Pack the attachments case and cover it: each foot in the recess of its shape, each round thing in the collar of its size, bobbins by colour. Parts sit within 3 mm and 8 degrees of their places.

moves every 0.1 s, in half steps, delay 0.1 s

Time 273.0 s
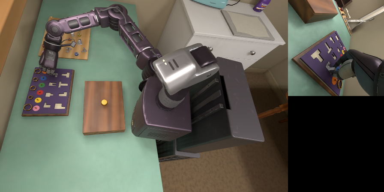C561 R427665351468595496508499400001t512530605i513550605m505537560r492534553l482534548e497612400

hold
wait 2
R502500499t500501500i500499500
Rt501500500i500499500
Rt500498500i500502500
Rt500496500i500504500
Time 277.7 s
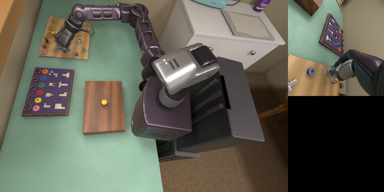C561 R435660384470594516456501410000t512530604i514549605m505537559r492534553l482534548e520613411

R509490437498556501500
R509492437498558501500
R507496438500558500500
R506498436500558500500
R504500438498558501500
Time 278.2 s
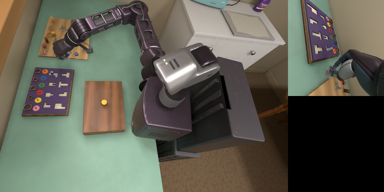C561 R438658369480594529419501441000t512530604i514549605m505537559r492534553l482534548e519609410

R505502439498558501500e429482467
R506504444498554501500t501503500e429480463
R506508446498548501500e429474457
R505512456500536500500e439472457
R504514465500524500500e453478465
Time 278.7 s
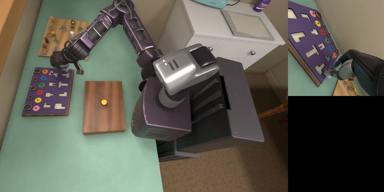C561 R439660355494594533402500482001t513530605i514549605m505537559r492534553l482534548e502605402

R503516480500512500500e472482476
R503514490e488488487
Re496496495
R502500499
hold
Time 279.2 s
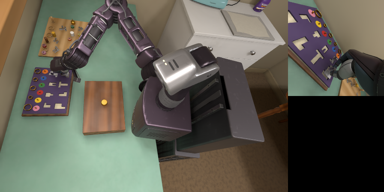C561 R440663352497594534401500490001t513530605i514549605m505537559r492534553l482534548e495600396

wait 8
R500500497
hold
hold
hold
R502500499503504498500
R500500497504506495500e489486488
R500500497504508492500e485476479
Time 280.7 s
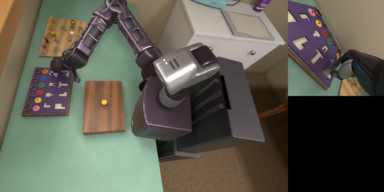C561 R440663352498594535400501491001t513530605i514549605m505537559r492534553l482534548e495601396

R499500498504508492500
R500502500
R502504499
R502504499
R502504499
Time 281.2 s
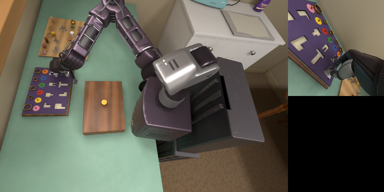C561 R440664352503593536400505495001t513530605i514549605m505537559r492534553l482534548e492597393

hold
R502504499
R500504497
R500504497
R500502497
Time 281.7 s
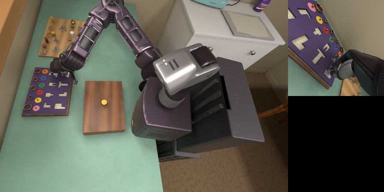C561 R440665352503593536400505495001t513530605i514549605m505537559r492534553l482534548e492598393

hold
hold
hold
hold
R502500499t501502499i500499500
R502502499t500501500i500499500
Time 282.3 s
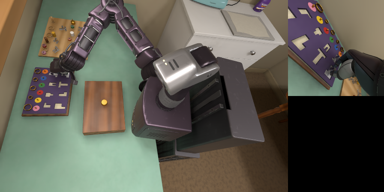C561 R440665352503593537400505495001t513530605i514549605m505537559r492534553l482534548e492598393

Rt500498500i500502500
Rt500495500i500504500
Rt500495500i500505500
R502496499t500495500i500503500
R498480501500502500500i499501500m500500501r500500501l500500501
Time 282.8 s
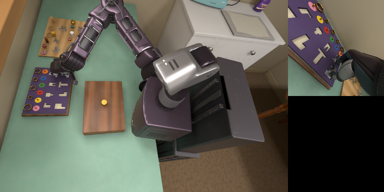C561 R440666352503593537400505495007t513525605i514554605m505537559r492534553l482534548e492599393

R496466508498504501500e514480505
R487464529494512502500m500500502r500500502
R478474551488522501500t500501500l500500501
R468484565484528502500m500500502
R466490569481532504500r500500501
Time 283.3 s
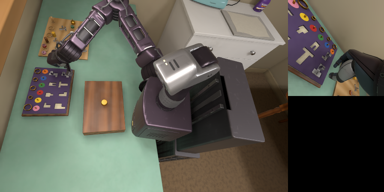C561 R436660359506595531400505506009t513523605i513554605m505537561r492534555l482534549e496596396

R467494571482532506500l501499501
R467496571483532507500
R467500571484534509500e518512514
R469504570483534510500e513512511
R469508570484534512500e509514509
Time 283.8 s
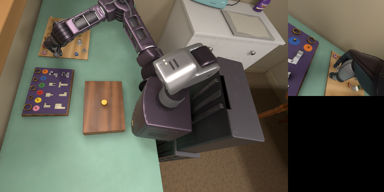C561 R428659376507599513406503533009t513524605i513554605m505537562r492534556l482533550e502600401

R471512568484532512500e509516509
R475518560488528511500
R480524547491522509500
R487526527
R494524509
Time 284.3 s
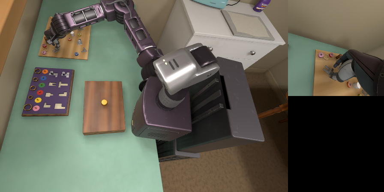C561 R421664391501600500416501554009t513524605i513554605m505537562r492534556l482533550e503604402

R500518500
R502512499
R502506499
hold
R500500497498502501500
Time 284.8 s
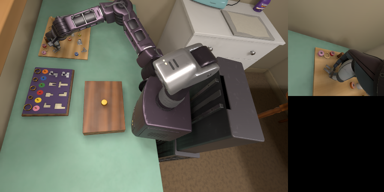C561 R421667392501600501416500554009t513524605i513554605m505537562r492534556l482533550e502606402

hold
R502498499500500500500
R502498499
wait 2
Rt500507499i500495500
R500500500501500502500
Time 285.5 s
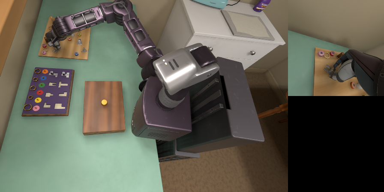C561 R421668392500600500416500555008t513524605i513554605m505537562r492534556l482533550e502606402

Rt500506500i501495500
R502500499t500504500i501495500
Rt500502499i500497499
Rm500500498r500500498l500500499
Rl500500498
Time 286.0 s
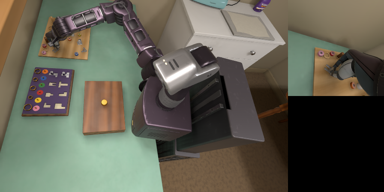C561 R420668392500600500416500555001t513530605i513549606m505537562r492534556l482533550e502606402

R500498497m500500497
R500486497r500501498l500501498
R501474494500496500500
R503462483500482500500
R505460469500464500500
R507464458500450500500
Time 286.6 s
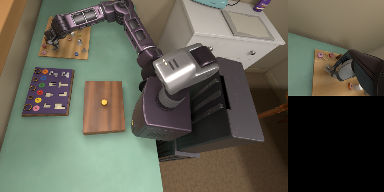C561 R420664391500600500414500551001t513529604i513549605m506537559r492535552l482534547e503605403

R509472451500440500500e519490509
R508478447500436500500
R509480444500434500500
R509484444500434500500
R509488444500434500500
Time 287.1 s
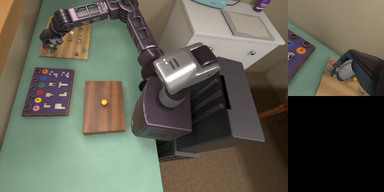C561 R422657379500600501400500503001t513529604i513549605m506537559r492535552l482534547e507603404

R508492443499434498500
R508494440499434498500
R509496441500436500500
R509498441500434500500
R510498443500434500500e471508484
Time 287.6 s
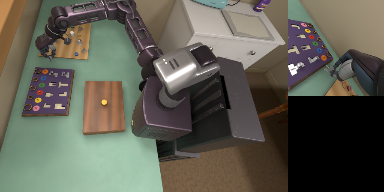C561 R424655365500600501414500449001t513529604i513549605m506537559r492535552l482534547e504605403

R510500443499434498500e465508479
R509502441500434500500e460512475
R508504443500434500500e457516472
R508506443500434500500e453512465
R509508444500436500500
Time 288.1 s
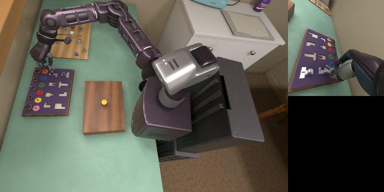C561 R426656351500600501455500411001t513529604i513549605m506537559r492535552l482534547e495608398

R508512447500438500500
R508516450500444500500
R507522458500458500500
R505526466500470500500
R504522482
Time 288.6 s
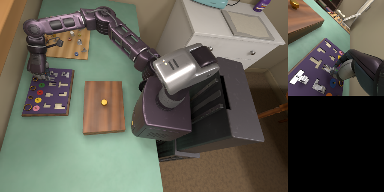C561 R427659339500600500503500400001t513529604i513549605m506537559r492535552l482534547e484612388

R503516493
R503508498
hold
hold
hold
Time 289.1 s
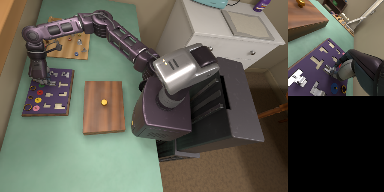C561 R428663336500600500510500400001t513529604i513549605m506537559r492535552l482534547e482614387

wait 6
R500500500499504496500
R500502500497508492500t501503499
R500504500497506492500
R502504499
hold
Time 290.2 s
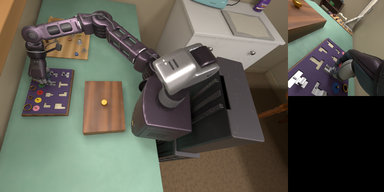C561 R428664337504600498506498400001t513530604i513549605m506537559r492535552l482534547e482615386

R503502498
R502504499
R502504499
R502504499
R503504498
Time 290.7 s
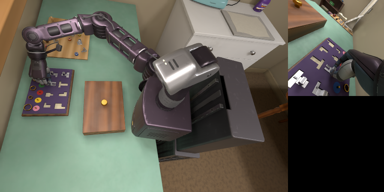C561 R428665337504600498506498400001t513530604i513550605m506537559r492535552l482534547e482615386

hold
hold
Rt500501500
hold
hold
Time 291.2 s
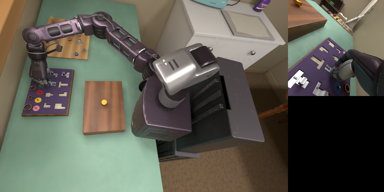C561 R428665337504600498506498400001t513530604i513550605m506537559r492535552l482534547e482616386

R502496499
R502492499
R500492500494500499500
R500492500489498498500
R500496500486496498500e498506501
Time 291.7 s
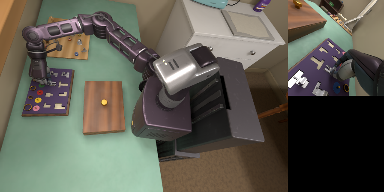C561 R428664337505600496506496400001t513529604i513550605m506537559r492535552l482534547e482615386

R500496500486494498500
R501498502485494496500
R501498502485496496500
hold
hold
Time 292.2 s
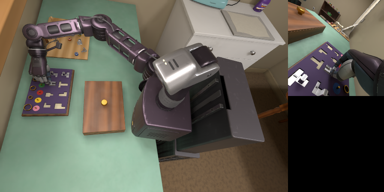C561 R428664337508598484510483402001t513529604i513549605m506537559r492535552l482534547e482618386

R502500499498500501500
hold
hold
R500498497
hold
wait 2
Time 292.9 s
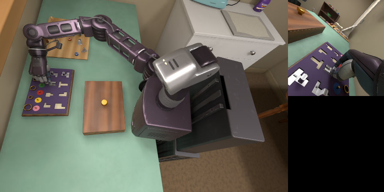C561 R428664337508598483510482402001t513529604i513549605m506537559r492535552l482534547e482619386

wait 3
R503498498506500498500
R502498496509500496500
R501498494511500495500
R501498494509500496500
R502500496
R503502498502500499500
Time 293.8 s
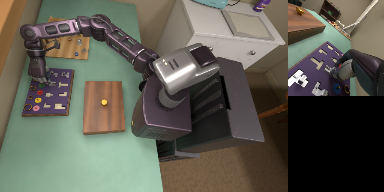C561 R428664337511599489509488401001t513529604i513549605m506537559r492535552l482534547e480617384

hold
R502502499
hold
R500502497
R500504497
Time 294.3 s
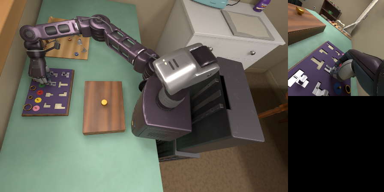C561 R428665337511599489509488401001t513529604i513549605m506537559r492535552l482534547e480618384

R502506499
hold
hold
hold
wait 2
R502500499t500501500i500499500
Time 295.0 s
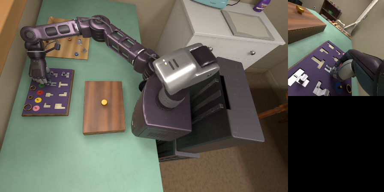C561 R428666337511599489509488401001t513529604i513549605m506537559r492535552l482534547e480618384

Rt501500500i500499500
Rt500498500i500502500
R502500496t500496500i500504500
hold
R502498499
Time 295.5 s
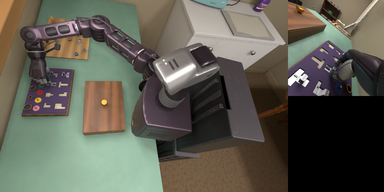C561 R428666337511599489509488401004t513527604i513552605m506537559r492535552l482534547e480618384

R502482503t500497500
R507464513501502502500
R521456539502508503500t500499500m500500501r500500501l500500501e531472536
R533462570504514505500i500501500m500500502r500500502e555472559
R542472595506520508500l500499502e575480572
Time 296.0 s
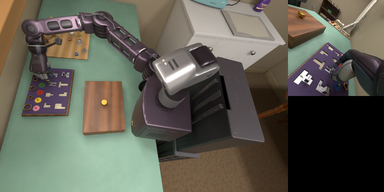C561 R430660342510599490506490401008t513524604i513554606m506537560r492534553l482534548e483615387

R541480604509524509500m500500502e585488569
R537486609509528509500r500500501e587490563
R534490609510528507500
R531494611510528507500r500499501
R525494613510528507500
